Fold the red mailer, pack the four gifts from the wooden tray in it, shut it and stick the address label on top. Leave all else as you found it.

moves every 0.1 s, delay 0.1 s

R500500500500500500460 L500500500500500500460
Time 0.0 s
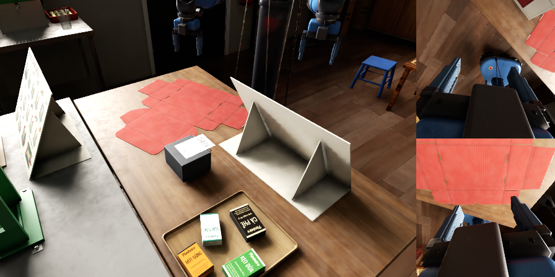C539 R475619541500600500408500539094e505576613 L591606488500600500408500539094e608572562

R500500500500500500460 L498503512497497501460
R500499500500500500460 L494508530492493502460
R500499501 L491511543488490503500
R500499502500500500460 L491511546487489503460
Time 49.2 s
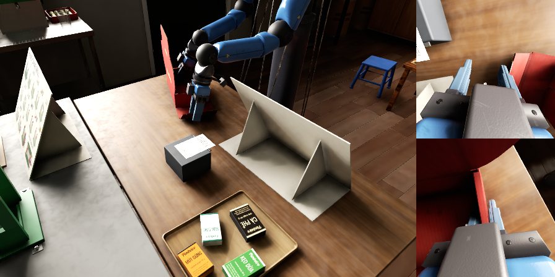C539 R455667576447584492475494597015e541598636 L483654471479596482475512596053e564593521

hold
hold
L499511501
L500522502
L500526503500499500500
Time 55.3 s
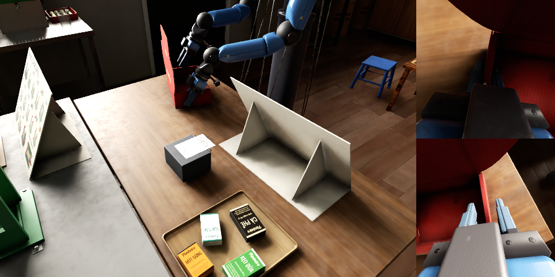C539 R462649578448585486474500597040e547596642 L471668516451585480473507596016e575598536

hold
hold
L502521496
hold
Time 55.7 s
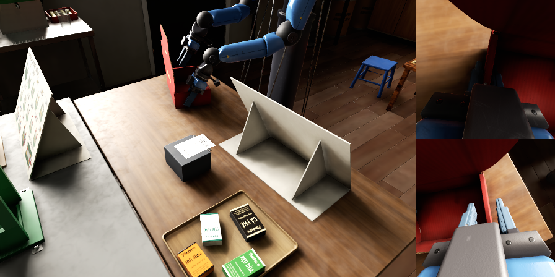C539 R462648578449585486474500596040e547596642 L471668516451585480474507596016e576598536

R495502497
hold
R496502497
hold
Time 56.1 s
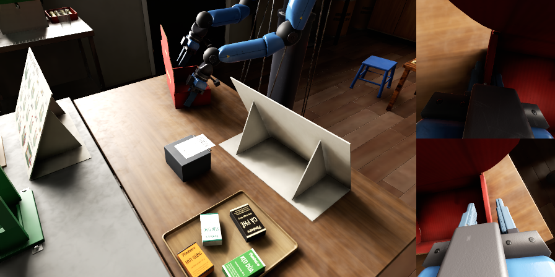C539 R461649577449585486474500597040e547597642 L471668516451585480474507596016e576598536

hold
L501517497500500500524
L501512498501500501500
L500507499501500502500
L500502500502500502500
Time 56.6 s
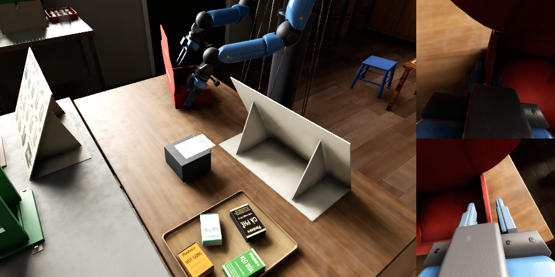C539 R461649577449585486474500597040e547597642 L471668516451585482473505596015e576598536

R500499500 L500495501502501502500
R501497500 L502486502502501503500
R501494500 L507471503
R502492500 L512461503501500501504
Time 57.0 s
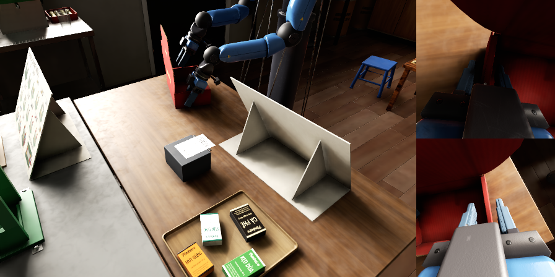C539 R460648577449585486474500596040e547597642 L472664517449585486474501596040e581599536

R503490500 L515460499501500499500
R503490500 L517462492501500498510
R502490501 L519466482501500496500
R502489501 L521471473501500494511
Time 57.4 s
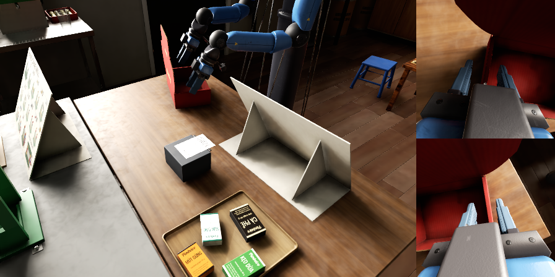C539 R462644577449585486474500596040e547597642 L478648516450586486474500596054e586599537

R503489501 L522473468502500493500
R503488500 L523473468502500493510
R504488501 L523473468502500493500
R504489501 L521474469502500493500
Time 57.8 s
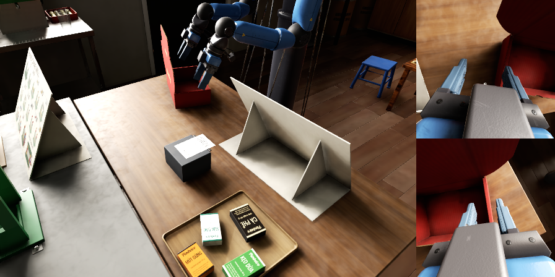C539 R463638577449585486474500596040e547596643 L489634501459591489474500597075e585599535

R502494501 L513484481
L504495493
hold
L500500500
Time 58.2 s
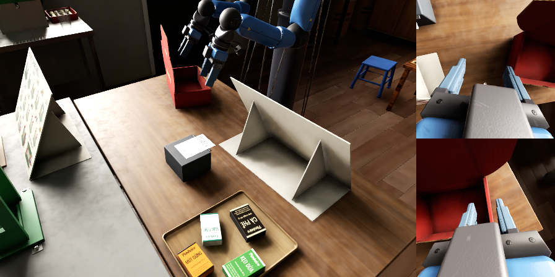C539 R464636577449585486474500596040e548596644 L493629495463593490474500597075e583599533

R500500500
hold
R501499500
R502499501 L501500500
R503499502
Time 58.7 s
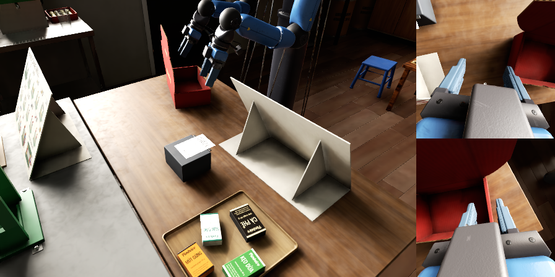C539 R464636577449585486474500596040e548596644 L493629495464593490474500596075e583599533

hold
hold
hold
B500501498
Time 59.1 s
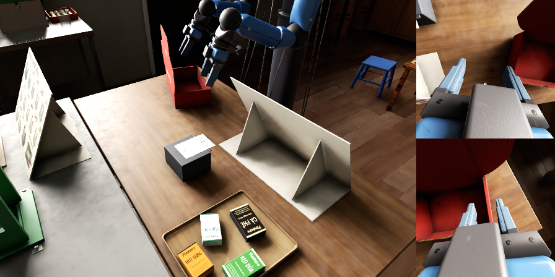C539 R465636578449585486474500596040e548596645 L493629495464593490474500596075e583599533

B499505492
B497510482
B495516472
B493521463
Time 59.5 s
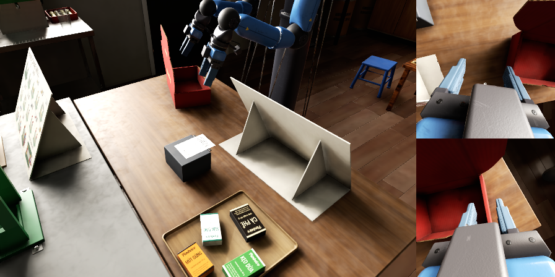C539 R467636581449585489479500598040e554596643 L491629497463593492479500598075e583599530

B492526456
B492530448
L501500499 B491534441
B491537435
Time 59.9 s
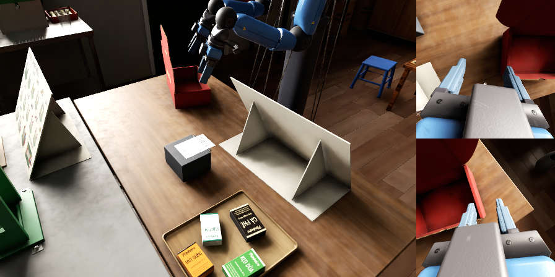C539 R475636589447585495492500600040e567596640 L489629502462593497492500600075e584599524

B490540430
B490542426
B489544423
B489545421
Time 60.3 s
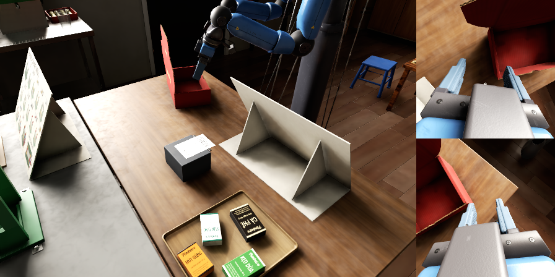C539 R493636600448585509517500599040e596596625 L484629512463593506517500599075e582599509

B489545420
B489545421
B489544422
B489543425
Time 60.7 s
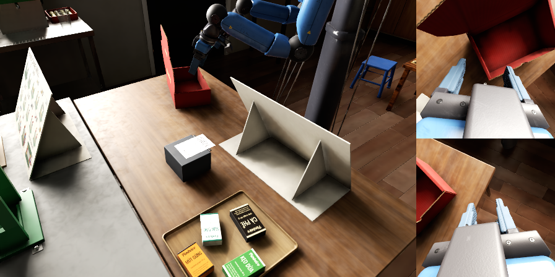C539 R512636607451585521540500592040e619596606 L483629524466593515540500592075e577599497

B490541428
B490538433
B491534439
B492530447
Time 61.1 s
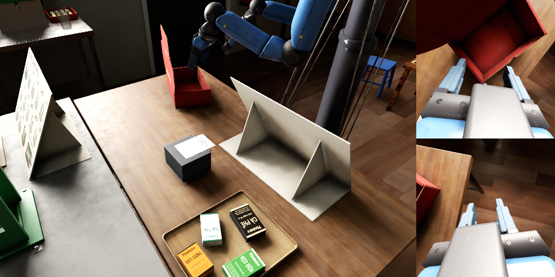C539 R528636608456585530556500583040e631596590 L483629532469593521556500583075e571599490

B493526454
B494521461
B495517470
B496512479
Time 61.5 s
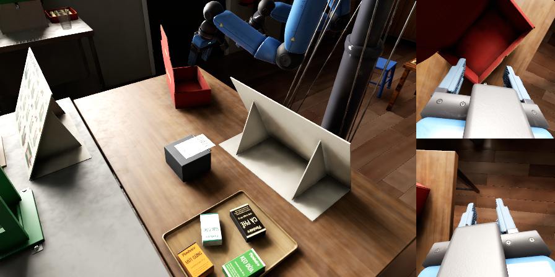C539 R538636608461585535567500574040e639596575 L484629538472593525567500574075e566599484

B498506489
hold
hold
L499504478497500497500
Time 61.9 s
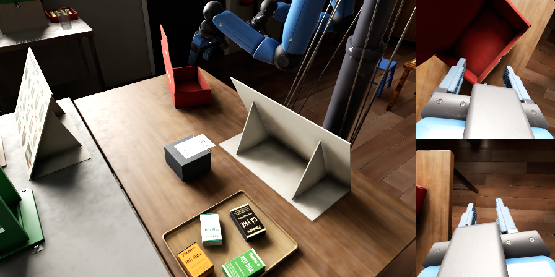C539 R541636608462585536569500572040e641596571 L485629540473593526569500572075e564599483

L498508454495501494500
L496509444495501493500
L496508443495501492500
L494509445495501492500
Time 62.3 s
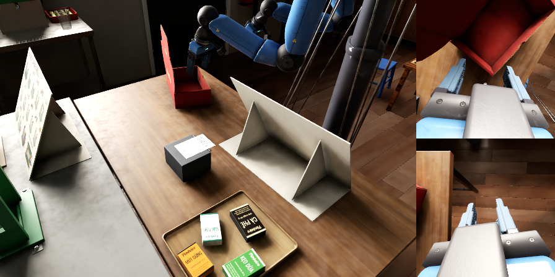C539 R541636608462585536569500572040e641596571 L484632521481596520570498572075e565599480

L490509447494502492500
L484509449494503492500
L479509451494503492500
L473510454494504492500
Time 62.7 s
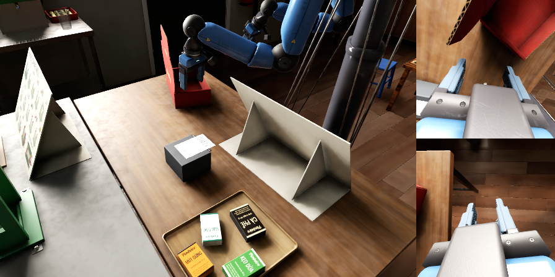C539 R541636608462585536569500572040e641596571 L477636495495599513572494569075e557598478

L468510457495505491500
L466508458495505491500
L467506459496505491500
L470504457497506490500
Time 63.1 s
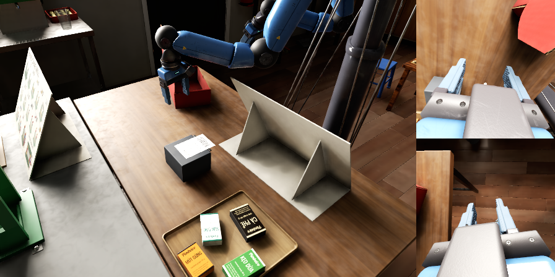C539 R541636608462585536569500572040e641596571 L465640479508599507576489564075e542594476

L475501454497506490500
L484499450499505491500
L494499448501504493500
L503500447503504496500
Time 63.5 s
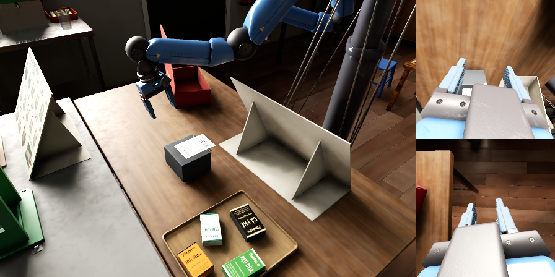C539 R541636608462585536569500572040e641596571 L456641458524597504578478558075e522584469

L509501448504504499500
L514502450505503501500
L518503451506503502500
L521504452506503503500
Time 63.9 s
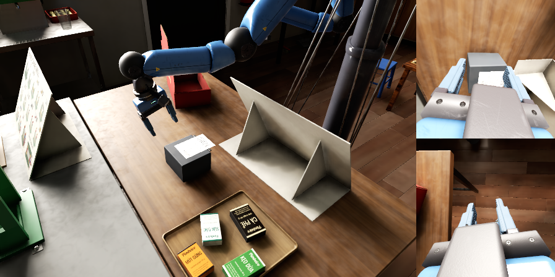C539 R541636608462585536569500572040e641596571 L462642433525596511581473551075e521580455

L523504453506502504500
L524504454505502504500
L526505455505502504500
L528505456505502504500
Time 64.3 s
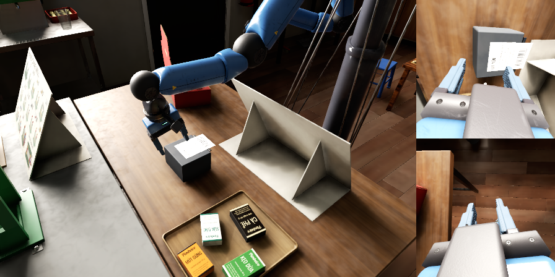C539 R541636608462585536569500572040e641596571 L472644412520596519585473546075e527580445

L530505457504502505500
L531505458503502505500
L532505459502502505500
L533505460502501506500
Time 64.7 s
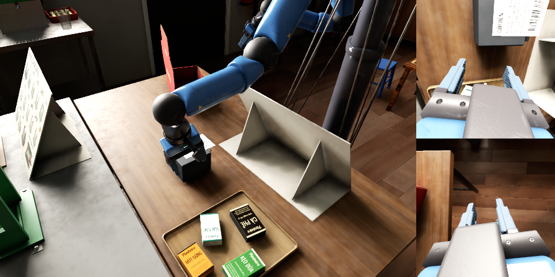C539 R541636608462585536569500572040e641596571 L486646393513596524588477542075e534580436

L535506461502501506500
L536507462501501506500
L536507463500501506500
L538507464499500507500
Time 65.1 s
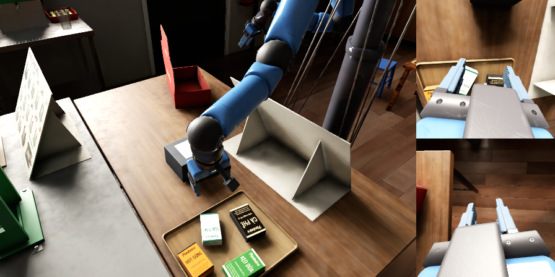C539 R541636608462585536569500572040e641596571 L500649379505596527590484541075e540579429

L539506465498500508500
L540506468497500509500
L538505471496499508500
L524504482497499505500
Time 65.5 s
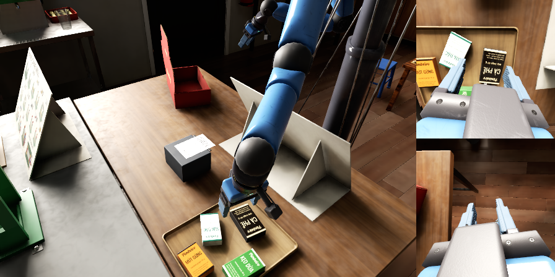C539 R541636608462585536569500572040e641596571 L519652362491597523591498541075e552578422

L508501494
L500500500
hold
hold
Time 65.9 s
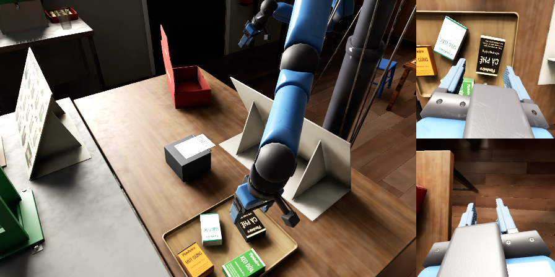C539 R541636608462585536569500572040e641596571 L521653361490597522591500541075e554578421

hold
hold
L499499500
hold
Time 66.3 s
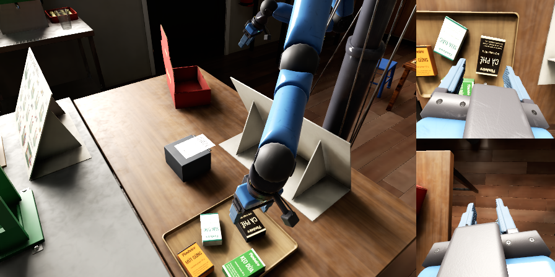C539 R541636608462585536569500572040e641596571 L521653361490597522591500542075e554578421

hold
hold
L501509507502499501500
L501519513504498502500
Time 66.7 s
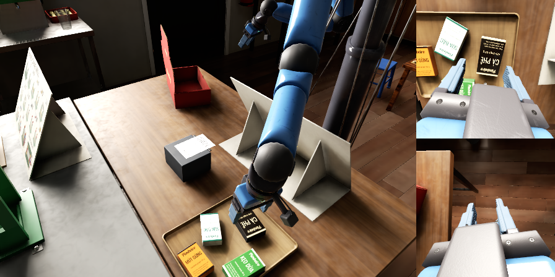C539 R541636608462585536569500572040e641596571 L521653361490597522591500542075e554578421

L501522514505498502500
L501520511
L501519507501500501500
L501518504
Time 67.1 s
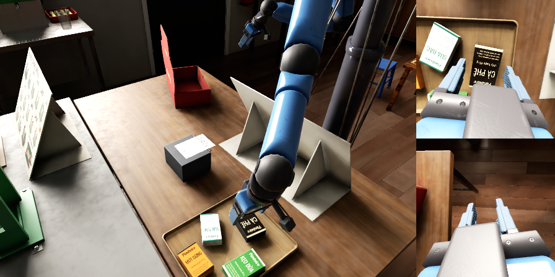C539 R541636608462585536569500572040e641596571 L521662366487595527590500544075e554578421

L501514501
L500511500
L500506499
hold
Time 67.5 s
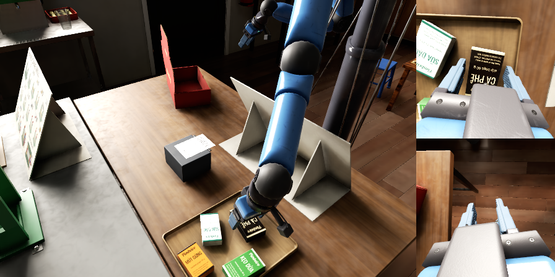C539 R541636608462585536569500572040e641596571 L521669367486595527590500543075e553575418

L500500500
L500500500500500500477
hold
L500499500
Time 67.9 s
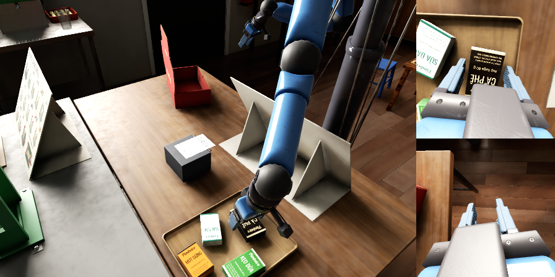C539 R541636608462585536569500572040e641596571 L521669367486595527590500543075e553575417

hold
hold
hold
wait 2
L499486497
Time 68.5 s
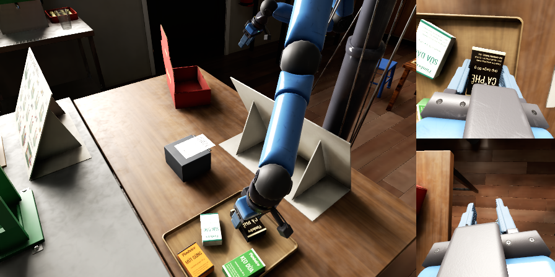C539 R541636608462585536569500572040e641596571 L521669367486595527590500543057e553575418

L496472497500499499500
L485470505501498497500
L472474514502497494500
L464477520502495492500
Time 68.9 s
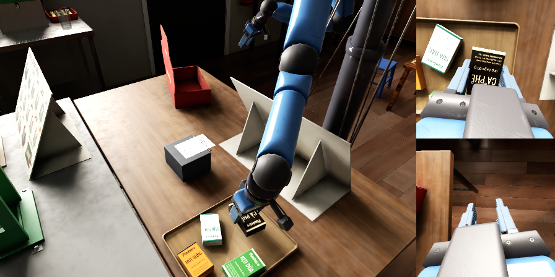C539 R541636607462585537569500572040e641596571 L518660367488595527589499545057e553579422

L461478524501494491500
L460480526500493491500
L461481527499493492500
L462481529499492493500
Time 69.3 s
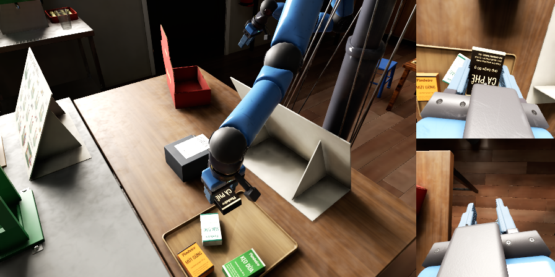C539 R541636608462585537569500572040e641596571 L499649378499596527583485554057e542580429

L463483531498492493500
L464485533497492493500
L466487536497491493500
L468489538496491493500
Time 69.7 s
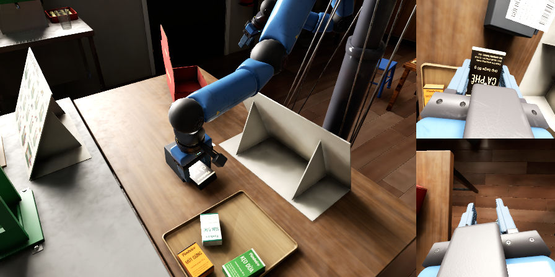C539 R541636608462585537569500572040e641596571 L483642392507597524574479564057e534580437

L469491539494491494500
L471492541494492494500
L473493542493492495500
L473494543492492495500
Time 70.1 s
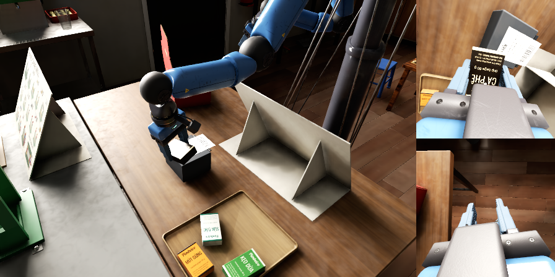C539 R541636608462585537569500572040e641596571 L470638410514598516562479575057e527581447

L475496544492492496500
L477497544492492496500
L479499545492492497500
L481499547492492498500
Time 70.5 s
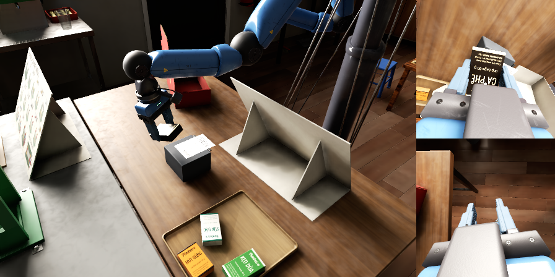C539 R541636608462585537569500572040e641596571 L460637427518598507553484584057e523581454

L485500548492492499500
L492501549492492501500
L501502549493492504500
L513502547495491507500
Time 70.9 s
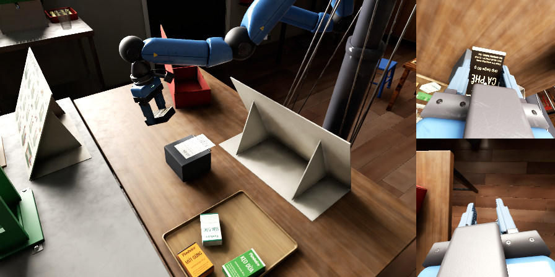C539 R541636608462585537569500572040e641596571 L453637448519598496542495591057e521582466

L523502544497491509500
L531501540499491510500
L534500537501491510500
L535498537501491509500
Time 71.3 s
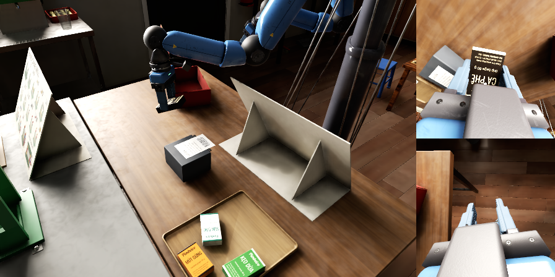C539 R541636608462585536569500572040e641596571 L464638470505600493527506596057e543594476

L533497539501490509500
L529497542502490508500
L524497545503490508500
L516499548503489508500
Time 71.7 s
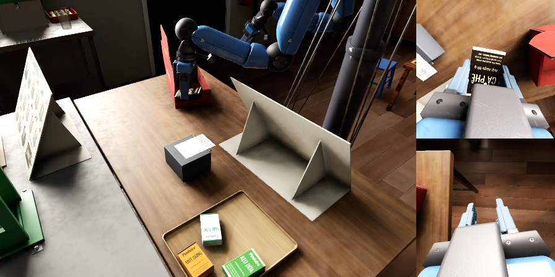C539 R541636608462585537569500572040e641596571 L477637485494600494514507599057e557598479

L508501550502489508500
L499503551502489508500
L492506552502489507500
L487510551502490507500
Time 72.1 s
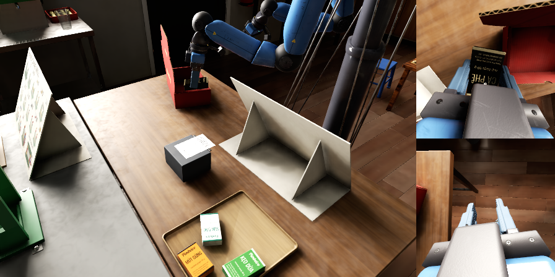C539 R541636608462585537569500572040e641596571 L480637510481598494494504600057e562599482

L485514549502490507500
L484519546502490507500
L485521542501491507500
L490513525501494504500
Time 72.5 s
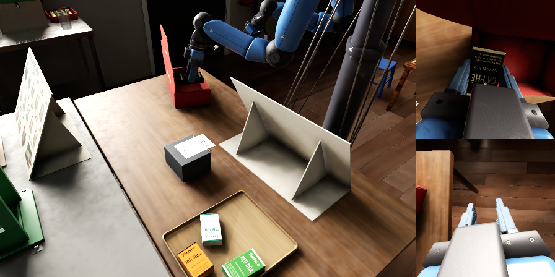C539 R541636608462585536569500572040e641596571 L475643528473596493480502598057e557597488

L496504508
hold
hold
hold
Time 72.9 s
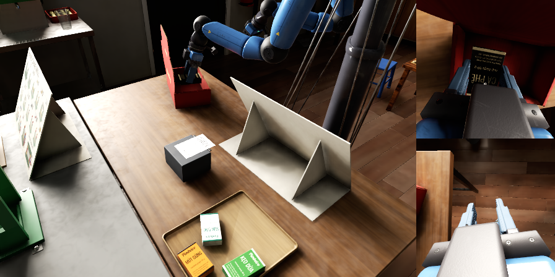C539 R541636608462585536569500572040e641596571 L473647535470595492474500597057e554596491

hold
L496517500
L494535499
L495540498
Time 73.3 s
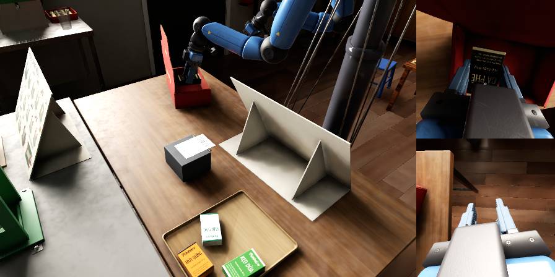C539 R541636608462585536569500572040e641596571 L472650535470595492474500597057e553596491

L496536498
L498528499
L500520500
L501512500
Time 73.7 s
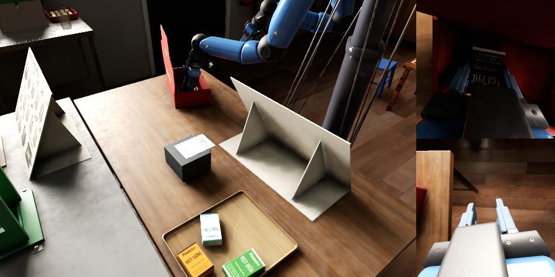C539 R541636608462585536569500572040e641596571 L470667534470595492475500597057e551595493

L501506500500500500513
hold
hold
hold
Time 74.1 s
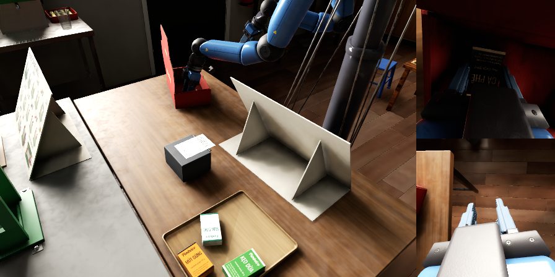C539 R541636608462585536569500572040e641596571 L470669534470595492475500597057e551595493

L500501500
hold
hold
hold
hold
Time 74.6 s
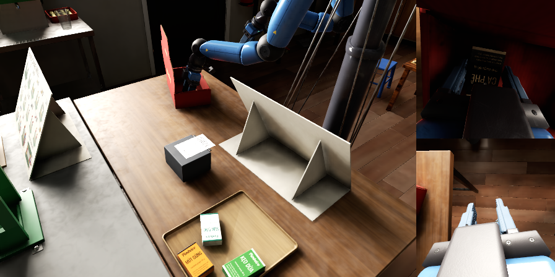C539 R541636608462585536569500572040e641596571 L470669534470595492475500597070e551595493

hold
L501500500
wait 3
L501485500
L502469500
L504458501
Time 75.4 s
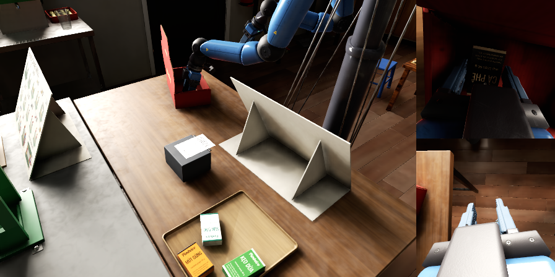C539 R541636608462585536569500572040e641596571 L471667534470595492474500597070e552596492

L507454499
L510460484499496499500
L511470467499492497500
L512479455499489496500
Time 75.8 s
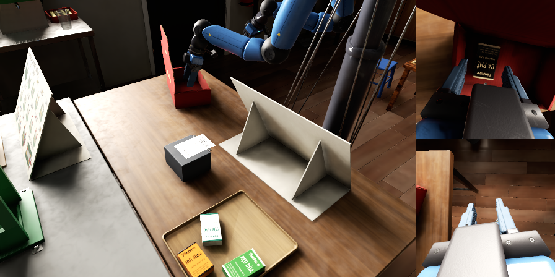C539 R541636608462585536569500572040e641596571 L474648532471595491472500596070e555597490

L512483450499489495500
L511487448499488495500
L509489447499488495500
L505492446499488495500
